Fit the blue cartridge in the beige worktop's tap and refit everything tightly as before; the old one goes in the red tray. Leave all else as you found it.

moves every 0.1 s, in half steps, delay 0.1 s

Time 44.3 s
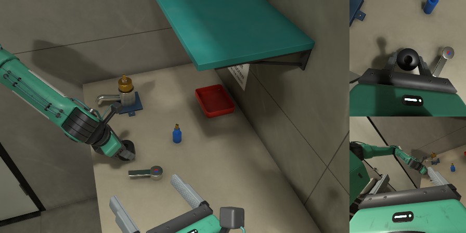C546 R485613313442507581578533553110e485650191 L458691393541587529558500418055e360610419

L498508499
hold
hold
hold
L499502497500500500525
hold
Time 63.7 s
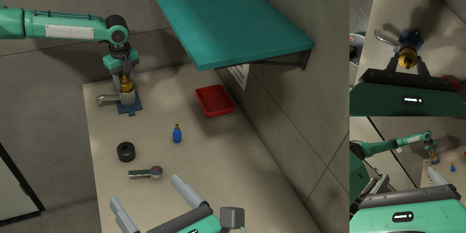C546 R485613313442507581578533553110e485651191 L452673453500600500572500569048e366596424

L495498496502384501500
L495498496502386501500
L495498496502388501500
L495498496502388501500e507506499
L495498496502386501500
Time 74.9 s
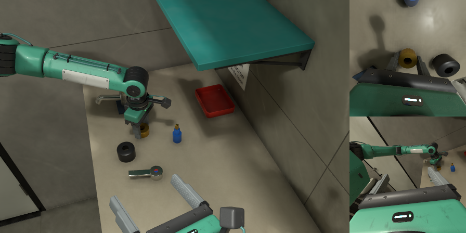C546 R485613313442507581578533553110e485651191 L468694416500600500461500408048e377615416

hold
L498504499500500500520
hold
hold
L497496497
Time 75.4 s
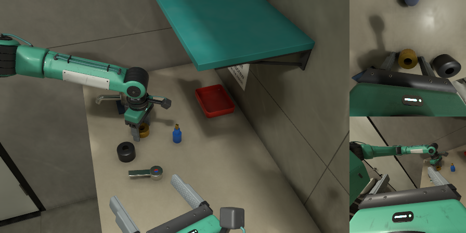C546 R485613313442507581578533553110e485651191 L468695416500600500461500408068e378616416

L497490497
L498480499
L498466499500500500488
L498454499
L498438504500506500500
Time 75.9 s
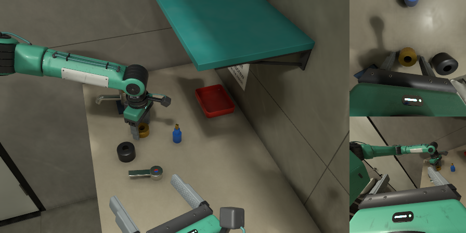C546 R485613313442507581578533553110e485651191 L467692416500600500461500408062e377614417

L495426513500514500500
L487422527500520500500e488458519
L481422540500528500500
L477428551499532502500
L473436556499532502500
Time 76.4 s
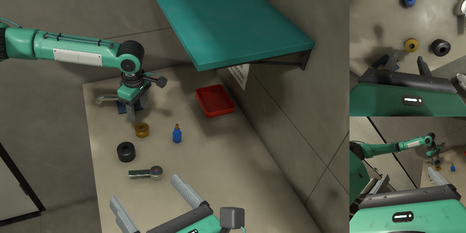C546 R485613313442507581578533553110e485650191 L465673422500600500448500414056e373605421

L472440564500532500500
L470446568500532500500
L470452568500532500500
L468460567500530500500
L469470565500528500500
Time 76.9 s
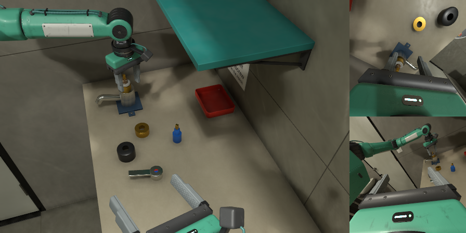C546 R485613313442507581578533553110e485650191 L458659438500600500425500433056e366597424

L473482556500524500500
L480498544500516500500
L485512531500508500500
L492516514
L497508503502502501500
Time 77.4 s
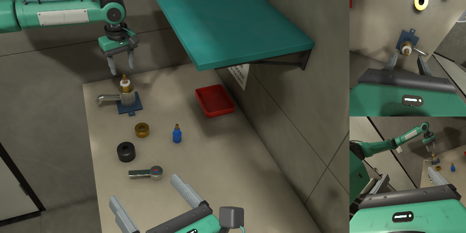C546 R485613313442507581578533553110e485650191 L452656452500600499415500448056e363594425

hold
L499498497
Le506494502
hold
hold
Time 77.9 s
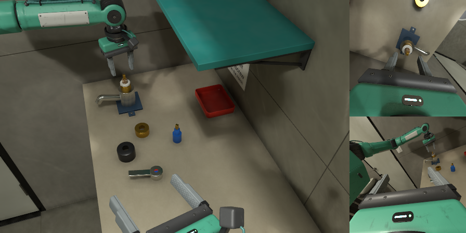C546 R485613313442507581578533553110e485650191 L451658453500600500414500449056e363594425

hold
L501518498
L503538499
L501550498
L498548499
